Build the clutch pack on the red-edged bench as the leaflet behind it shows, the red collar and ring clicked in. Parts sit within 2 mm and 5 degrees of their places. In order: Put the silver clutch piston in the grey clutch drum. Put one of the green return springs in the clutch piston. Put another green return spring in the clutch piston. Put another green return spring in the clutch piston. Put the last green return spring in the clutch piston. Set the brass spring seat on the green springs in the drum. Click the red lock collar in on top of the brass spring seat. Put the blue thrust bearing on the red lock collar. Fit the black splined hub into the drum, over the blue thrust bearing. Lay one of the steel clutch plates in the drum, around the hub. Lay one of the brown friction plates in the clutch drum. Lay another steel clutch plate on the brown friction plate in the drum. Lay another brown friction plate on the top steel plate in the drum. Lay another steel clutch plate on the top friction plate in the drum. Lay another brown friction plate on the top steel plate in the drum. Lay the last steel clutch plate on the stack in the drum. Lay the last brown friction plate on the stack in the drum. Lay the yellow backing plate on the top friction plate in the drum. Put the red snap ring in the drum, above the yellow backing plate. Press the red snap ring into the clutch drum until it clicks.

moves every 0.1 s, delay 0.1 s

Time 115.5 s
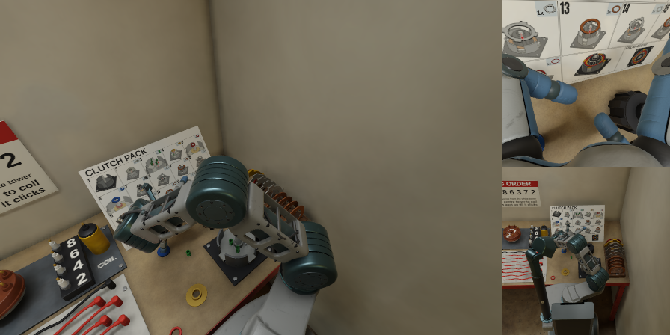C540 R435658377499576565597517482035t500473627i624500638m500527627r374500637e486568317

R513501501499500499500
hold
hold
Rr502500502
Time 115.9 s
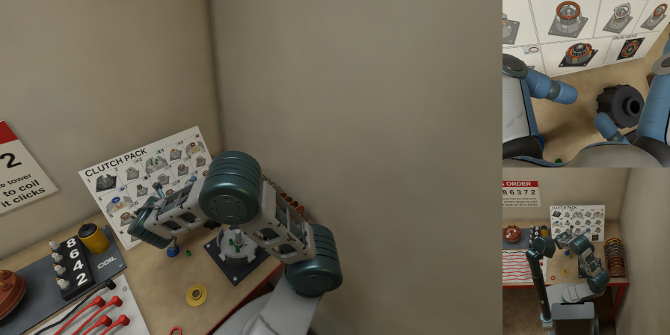C540 R441658377500577563597515481035t500473627i624500638m500527627r374500636e491566317

R500498500
R500492500r503500502
R500485500r501500501
R500482500
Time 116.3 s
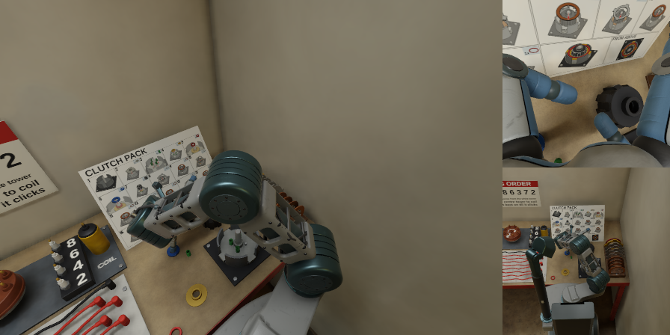C540 R441657377500577563597515481035t500473627i624500638m500527627r376500638e491566317

R500484500
R499491500
R500497500
hold
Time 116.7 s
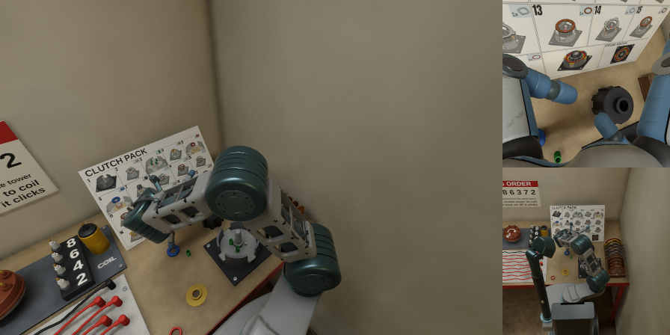C540 R441651377500577563597515481035t500473627i624500638m500527627r376500638e494564316

hold
Rt500497504m500502504
Rt500485519m500515519
Rt500465529m500539531
Rt500446526m500554527
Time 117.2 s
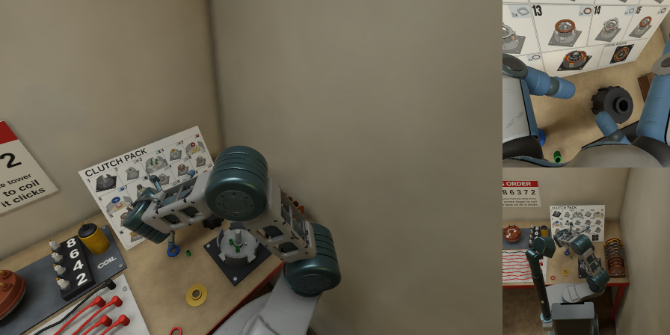C540 R441651377500577564597515481050t500465639i624500638m500534637r376500638e494564316

Rt500448512m500548515
Rm500530503
hold
Rm500507499
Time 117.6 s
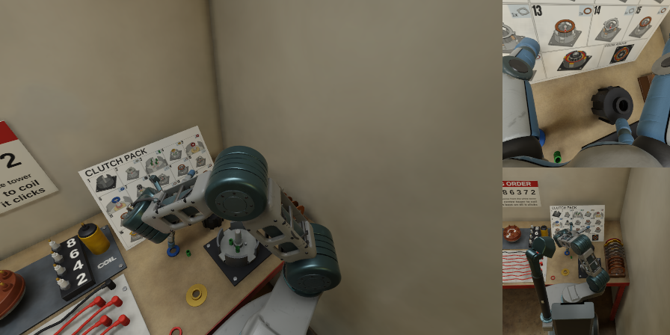C540 R441651377500577564597515481159t500408658i624500638m500586659r376500638e494564316

Rm500506499
R500499498499498499500t500505500m500499499
R501499494497494498500
R503499491495491497500t500508500m500495500
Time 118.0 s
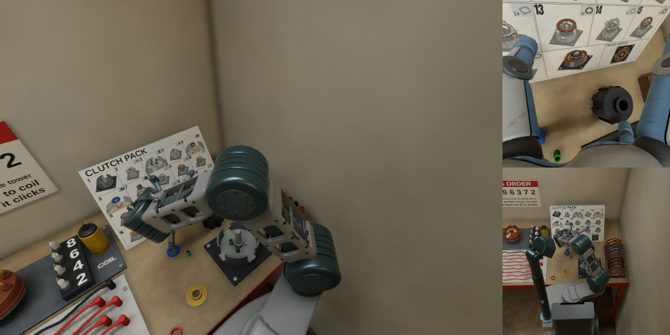C540 R441651376500578563598514483160t500409658i624500638m500590658r376500638e494563316

R503498489494490497500t500502501i498500502m500498501r502500501
R503498489494489496500t500503500i499500500m500497500r500500499
R503499488493489496500t500511499i500500499m500490499r500500499
R503498488493489496500t500510499i501500499
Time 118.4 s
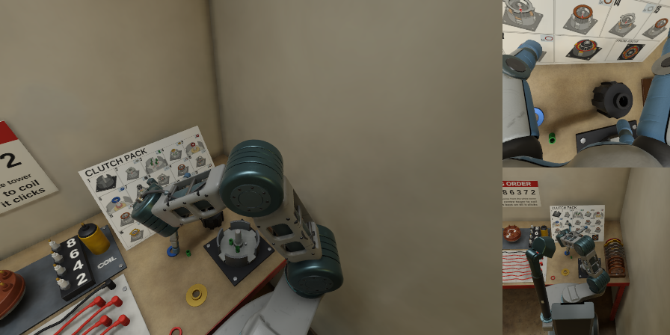C540 R442650372495583556600508498153t500414658i623500639m500586659r377500639e500560316

R503498489493489496500t500510499m500491499r499500500
R503499489494489496500t500512500m500489500
R503499489494490496500t500512500m500488500
R502499489493490496500t500512500m500488500
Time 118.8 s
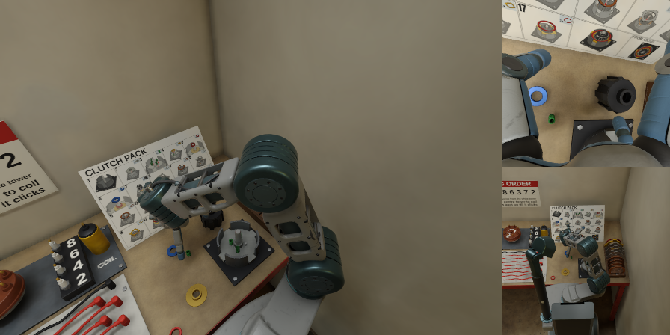C540 R443650366491588547599503513125t500429657i624500638m500573658r376500638e505558316

R502499489493489496500t500511500m500489500
R503499488493489496500t500512500m500488500
R503499488493489496500t500510500m500488500
R502500489493489496500t500512500m500488500
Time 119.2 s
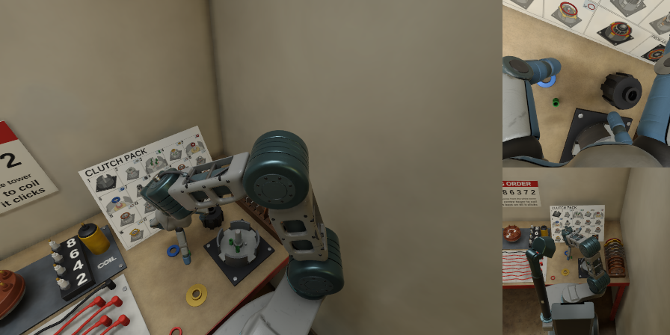C540 R444649361490593536596499529097t500444657i624500638m500560658r376500638e509556316

R502500489494489496500t500505500m500488500
R503500488494489496500t500512500m500488500
R502500488493489496500t500505500m500488500
R502501489493489496500t500512500m500487500
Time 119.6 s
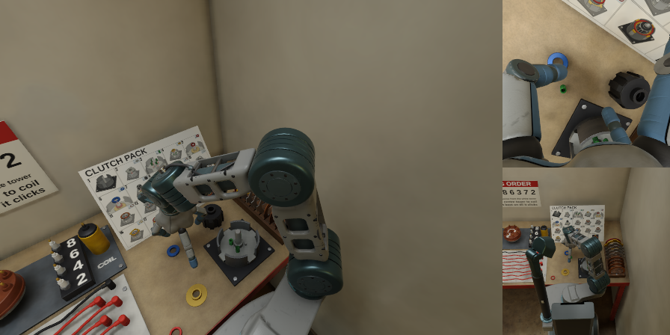C540 R445650356491596526589497545072t500455658i624500638m500546658r376500638e511556317

R502502489494490496500t500502499m500497499
R503503489494490496500t500504499i497500503m500497499r502500502
R502504490493489496500t500509500i499500500m500490500r500500499
R502506491493489496500t500511500
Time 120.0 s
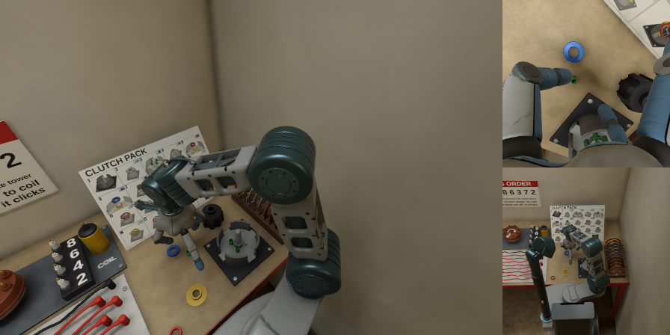C540 R446650351493599516581496558059t500461657i623500639m500539657r377500639e512555318

R502508492493489496500t500511500i501500499m500489500r499500499
R501510494493489496500t500511500m500488500
R500511497494489496500t500501500i499500500m500496499r501500501
R500513498495491496500t500503500i501500499m500496500r501500500e490508505
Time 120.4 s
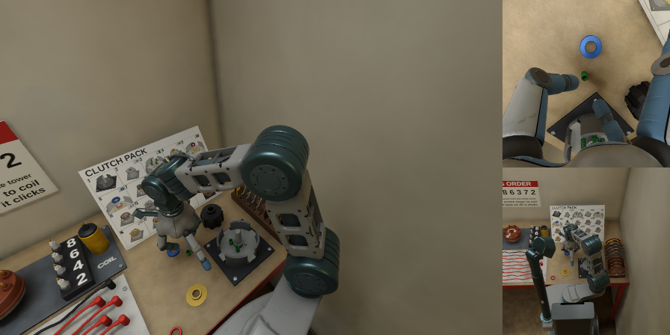C540 R446654347497600505570499571031t500475657i624500639m500525658r376500638e509556321

R500515499496495498500i500500499m500498499
R501513500498498499500t500503499i498500502m500497499r503500502
Rt500500501i501500500m500499500r499500499
R500502500t500501500i498500502m500498500r500500501
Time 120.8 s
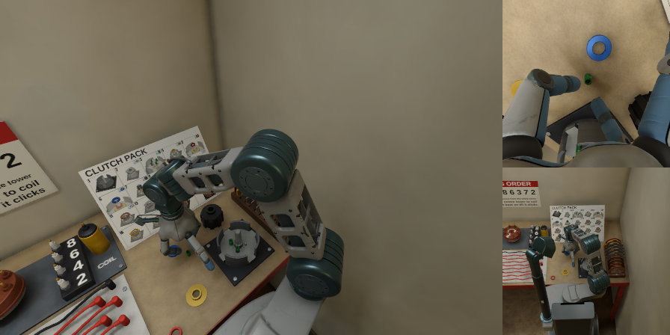C540 R447660347501600500565500576027t500476657i623500639m500523657r378500639e505559323

Rt500503501i501500499m500499501r498500499
Rt500502499i499500501m500498499r501500501
R500505501i501500499m500499500r500500499
R501514501t500502499i498500502m500497499r502500502
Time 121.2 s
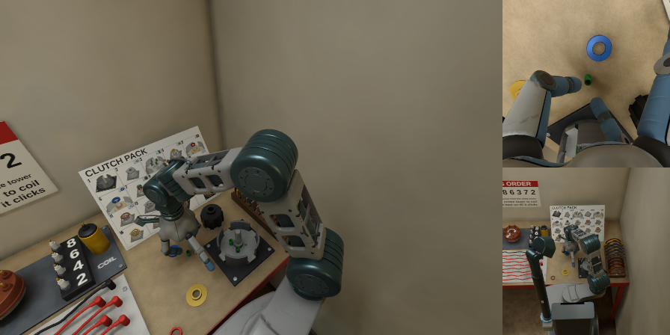C540 R447660347500600500565500576024t500478657i623500639m500521657r377500639e505559323

R501521501i500500499m500498500r499500500
R500522501500499501500i497500502r502500502
R500519500i497500503r504500503
R500515500500500500500t500499501i502500498m500502501r499500499
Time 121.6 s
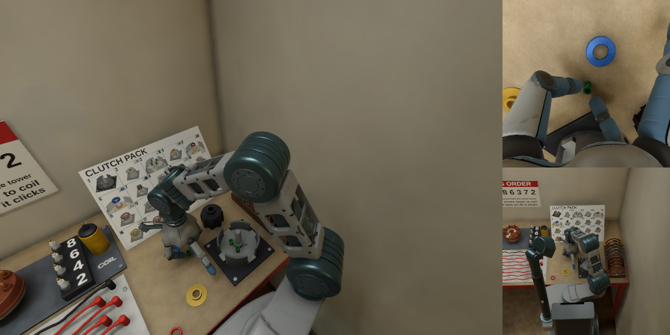C540 R447668347500600500564500577020t500480656i621500640m500519657r378500640e502561324

R500509500
R500504500
hold
hold
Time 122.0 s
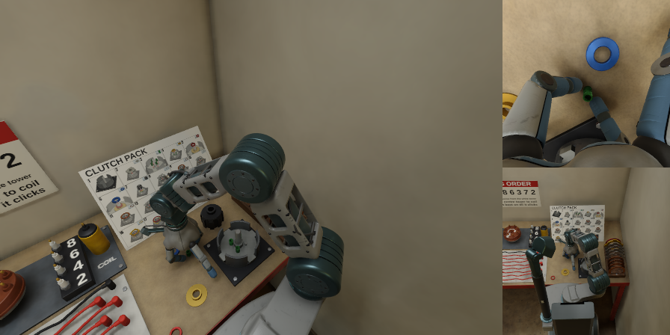C540 R447672347500600500564500577023t500479657i624500639m500521657r377500639e500563325

Rt500505500m500495500
hold
Rt500505500
Rt500501499m500498499
Rt500502499i498500501m500497499r503500502
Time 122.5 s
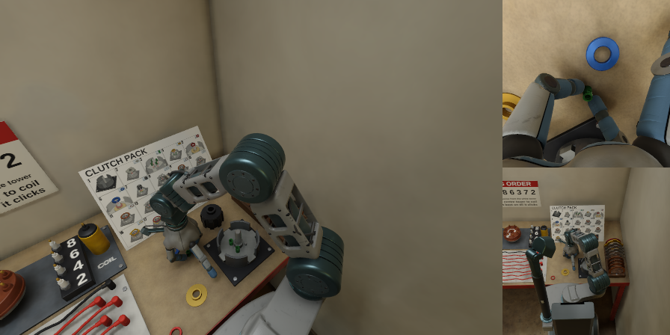C540 R447672347500600500564500577014t500483657i624500638m500517657r377500639e500563325

Ri500500499m500498499r500500499
Rt500502500i498500502m500498499r502500502
Ri497500503r502500502
Ri497500503r502500502
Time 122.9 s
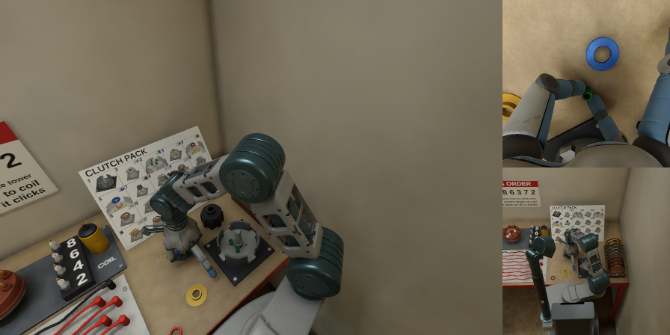C540 R447672347500600500564500577011t500485657i623500639m500515657r378500639e500563325

Ri495500504r505500504
hold
Ri496500503r504500503
hold
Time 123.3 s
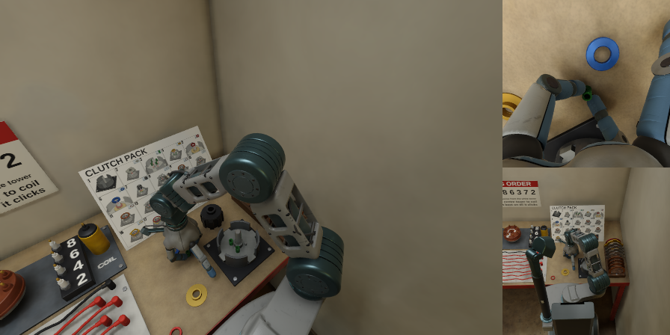C540 R447672347500600500564500577011t500485657i618500643m500515657r382500643e500563325

R501494501500499500500
R503483502500497500500
R510470504500494500500
R519461507500489500500
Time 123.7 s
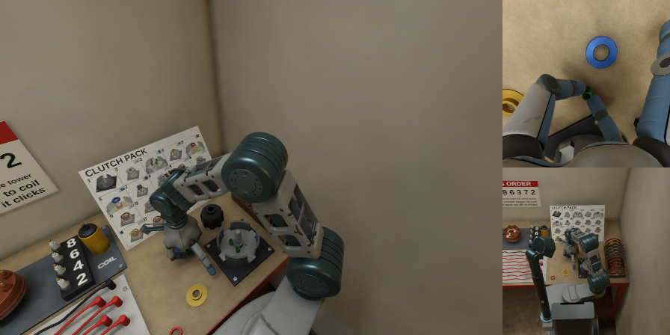C540 R448669348500600500563500578011t500485657i616500645m500515657r384500644e502562325

R529459509500485500500
R536461508500484500500
R542465507500484499500
R546470506500484499500
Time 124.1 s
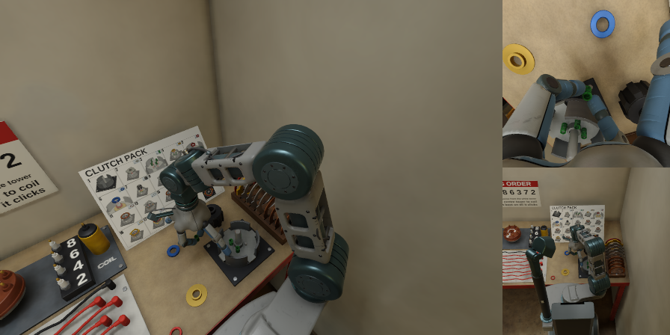C540 R459652351499600500547500588011t500485657i616500645m500515657r384500644e517555320

R550476505500485499500
R553481503500486499500
R553492501500487499500
R551506500499488499500m500499500
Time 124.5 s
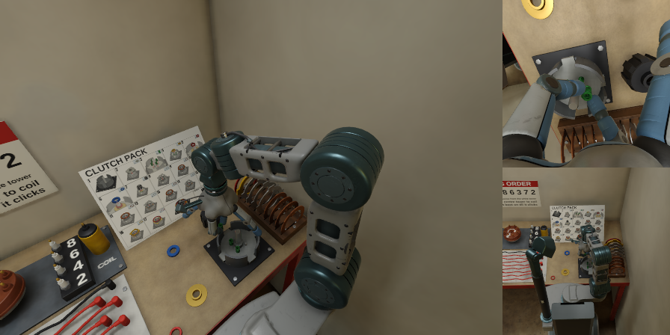C540 R479641352499600501526499597011t500485657i616500645m500515657r384500644e534552310

R538521499499489499500
R518533499500491499500
R503536500500494499500m500498499
R499531500t500502499
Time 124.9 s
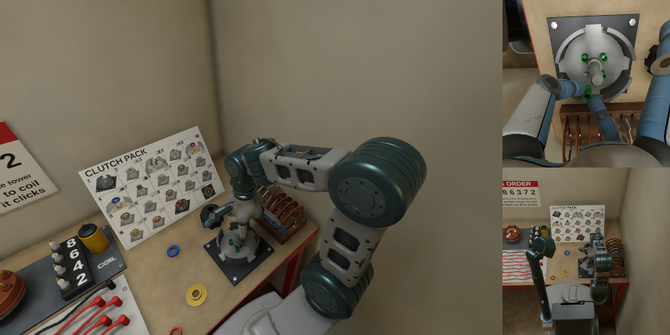C540 R495649352499600500510500599011t500485657i616500645m500515657r384500644e540552305

R500520500
hold
hold
hold
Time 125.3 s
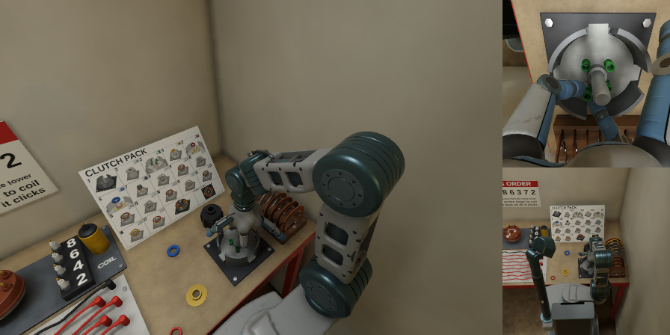C540 R495658352500600500508500600011t500485657i616500645m500515657r384500644e536552309

R500500500
R500501500500500501500
R501503499500501503500
R502506499500501503500
R502509500500500502500
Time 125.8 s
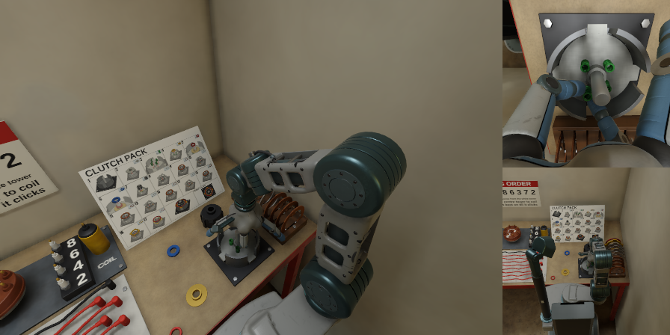C540 R495658352498600500509500600011t500486657i616500645m500515657r384500644e537552308

R500511500
R500512500
R500509500
R500504500
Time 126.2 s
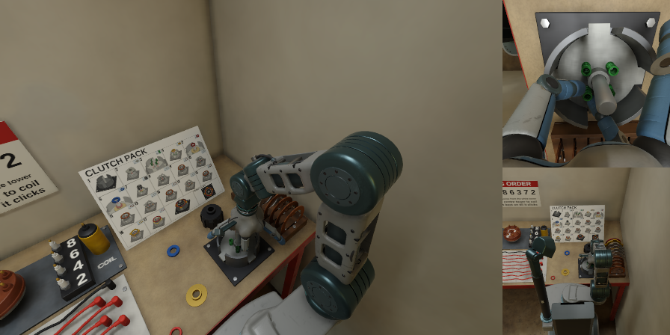C540 R495663352497600500509500600011t500486657i616500645m500515657r384500644e535552310

hold
hold
Rt500501500
Rm500499500
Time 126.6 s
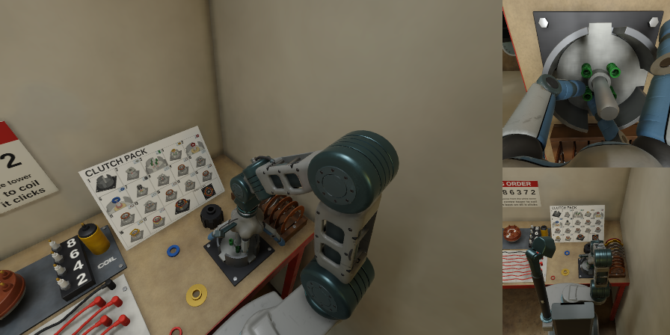C540 R495664352497600500509500600011t500486657i616500645m500515657r384500644e535552311

Rt500499500m500501500
Rt500497500m500503500
hold
Rt500497500i501500500r499500500
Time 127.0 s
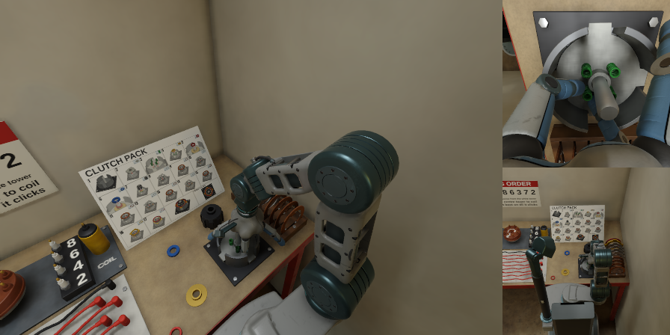C540 R495664352497600500509500600015t500483657i616500645m500517657r384500644e535552311

R500498500i504500497r496500497
R500487500t500498500i506500495m500501500r494500495
R500473500t500497500i506500495m500503500r495500495
R497460499500501501500r496500496
R492455498500503501500i503500497
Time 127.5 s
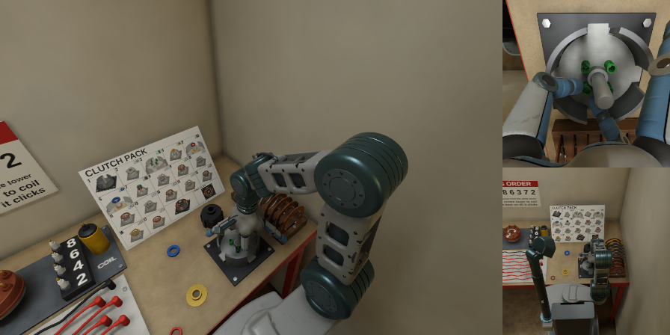C540 R495658352496600500509500600019t500481657i621500641m500519657r379500641e538552308

R477460494501507502500
R462470490502511503500r499500499e499500498
R452482487502513504500
R449491485502513505500
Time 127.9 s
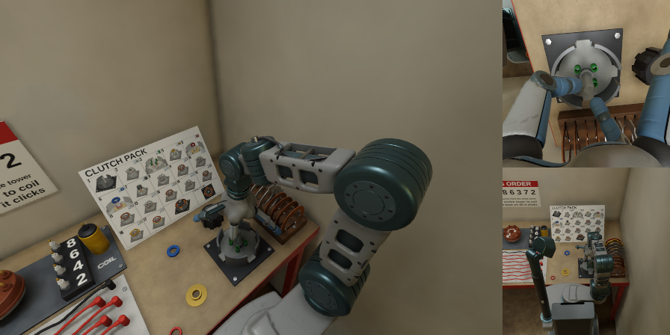C540 R486642350493600503518498598023t500479657i624500639m500521657r377500638e542551303

R446496486502513505500
R446499486502512505500
R447500485502512504500
R447502486502513505500
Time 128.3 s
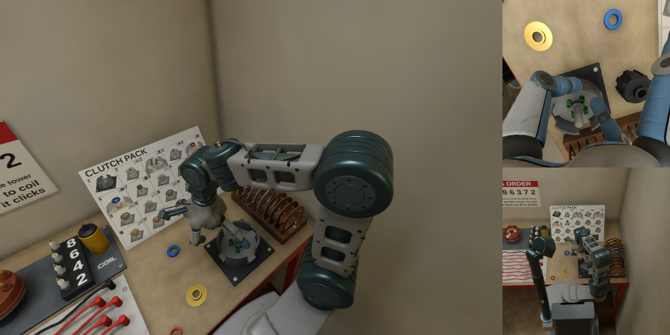C540 R464639344488599508537497593023t500479657i624500638m500521657r376500638e533552309

R446504487503513505500
R447505487503513505500e460507505
R447505487503513505500
R447507487503513505500
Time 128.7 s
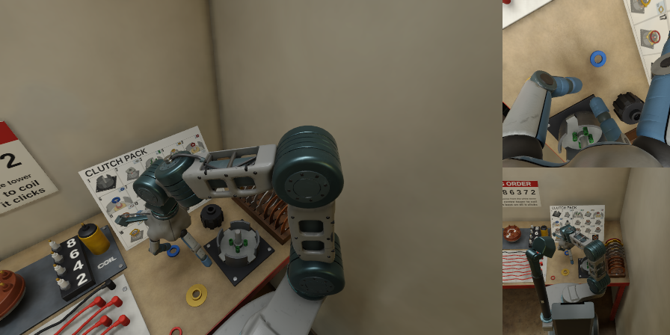C540 R441640339485598514554497584023t500479657i624500638m500521657r376500638e517554314

R446509488502512505500
R446510490502512505500
R448511492503512505500
R449514495503512504500
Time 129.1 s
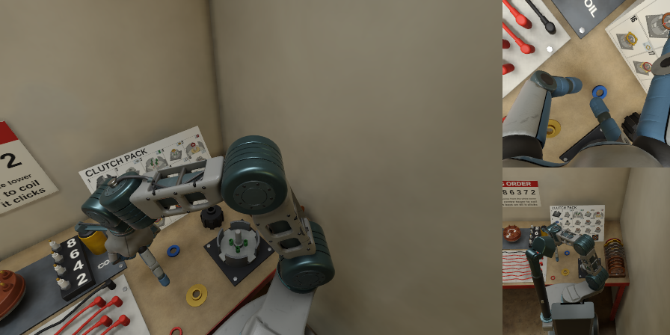C540 R418644334482596520570498572023t500479657i624500638m500521657r376500638e497559315

R453516502503512504500
R460517508503511504500
R471515514502506503500
R480514517501502502500e482515505
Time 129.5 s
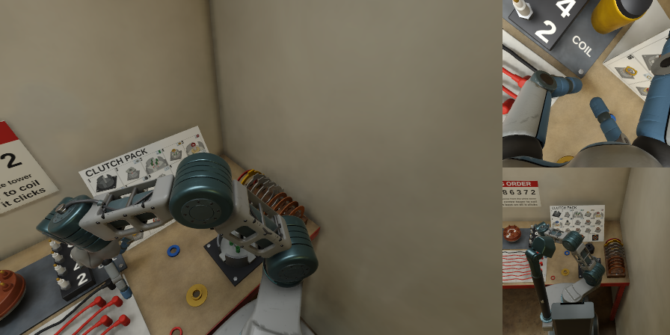C540 R398650334481594527581499558023t500479657i624500638m500521657r376500638e477566315

R486512518
R489510516
R493506509
hold
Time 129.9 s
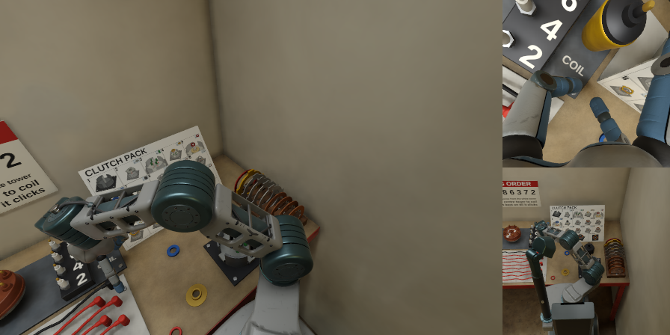C540 R391655341481594528582500557023t500479657i624500638m500521657r376500638e470571317

hold
hold
hold
R504500504
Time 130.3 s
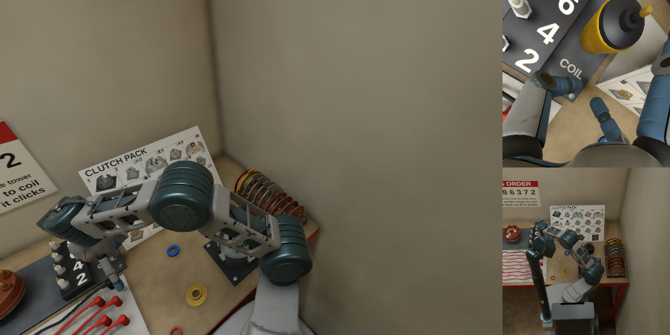C540 R390656342480594528582500557023t500479657i624500638m500521657r376500638e470572317

R508500507
R510499509
R510499509
R511500509i501500499
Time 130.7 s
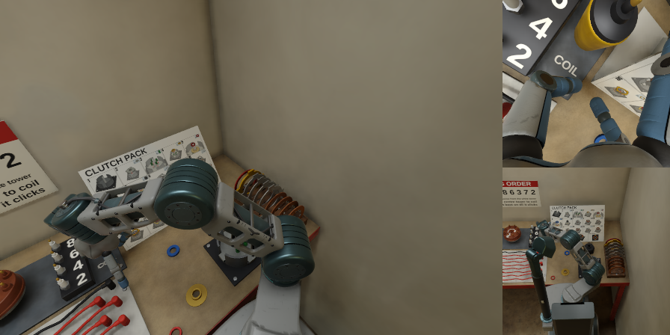C540 R393656344480594528582500557023t500479657i624500638m500521657r376500638e472571318

R511500510
R510500509i502500498
R510500509
R510499509
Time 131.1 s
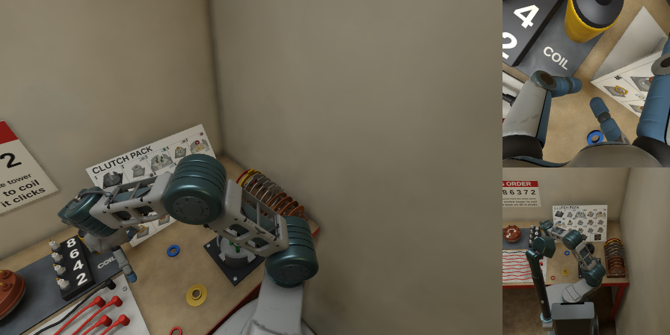C540 R397656348480594528582500557023t500479657i624500638m500521657r376500638e476569320

R511499510
R511500510
R510500509
R510500509i501500499
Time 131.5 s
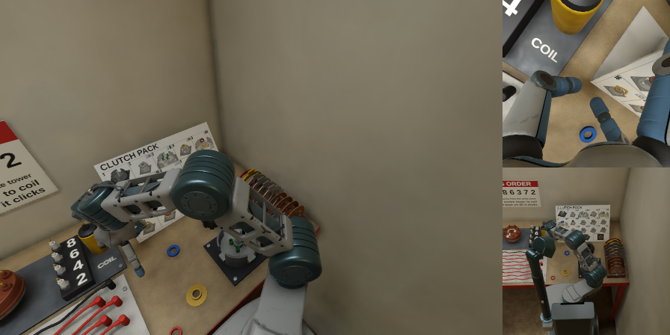C540 R402656352480594528582500557023t500479657i625500637m500521657r376500638e479568321

R510500509
R511500509
R510500508
R505499505i500500499
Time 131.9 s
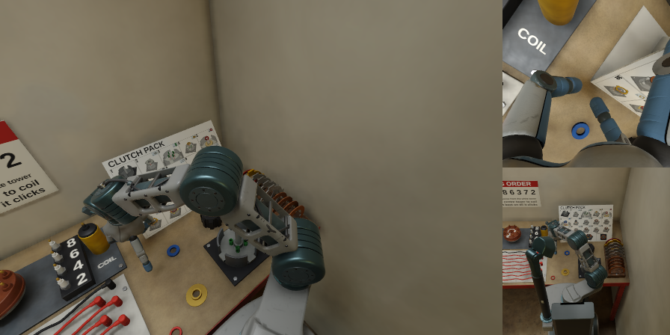C540 R406656356480594528582500557023t500479657i625500637m500521657r376500638e483567322

hold
Ri499500500
Ri500500499
R501499498i503500498
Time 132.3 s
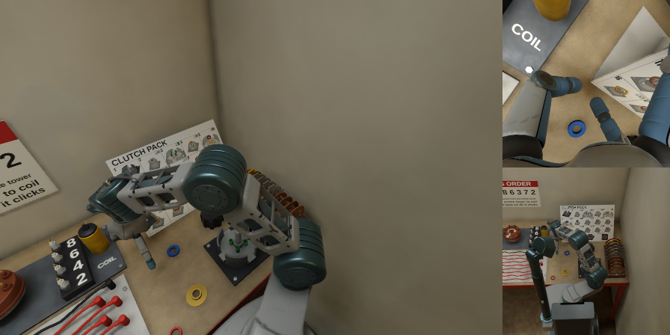C540 R407656357480594528582500557023t500479657i624500637m500521657r376500638e484567322

R502496492i501500500
R505492484
R514485476
R523479473
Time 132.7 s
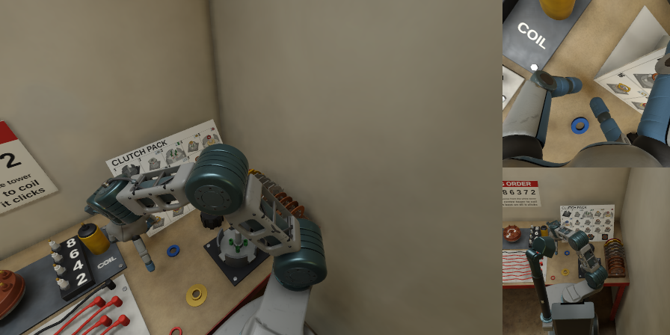C540 R408654354480594528582500557023t500479657i625500637m500521657r376500638e486565321

R530476474
R530477478
R524481485
R517486490
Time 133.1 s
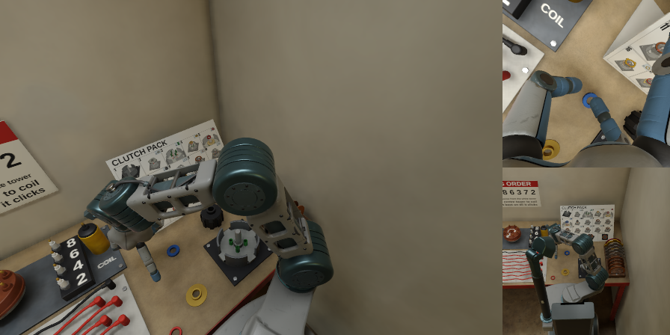C540 R419645343480594529582500557023t500479657i624500638m500521657r376500638e498559315

R509493496
R503498499
hold
hold
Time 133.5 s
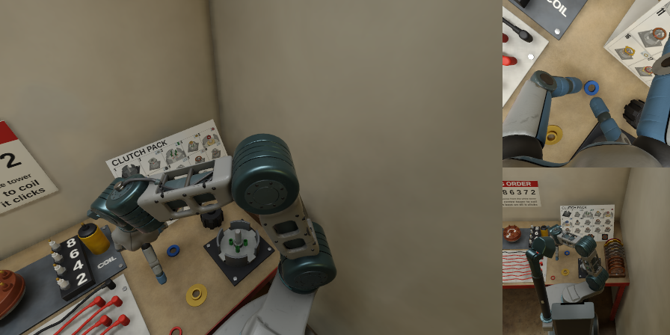C540 R424641340480594529582500557023t500479657i624500638m500521657r376500638e503557314

B496500501
B484500503
B469500505
B456500507
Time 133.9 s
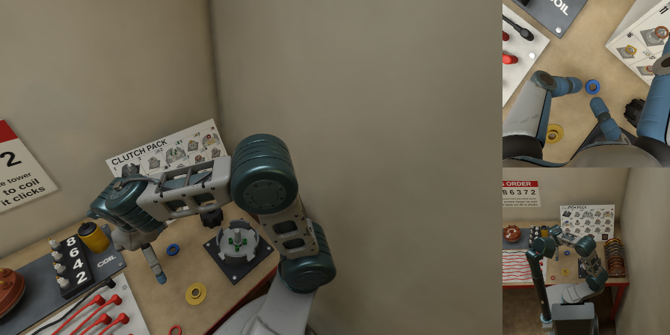C540 R424641340481594528582500557023t500479657i624500638m500521657r376500638e504557313

B450500509
B451499509
B459500508
B472500504
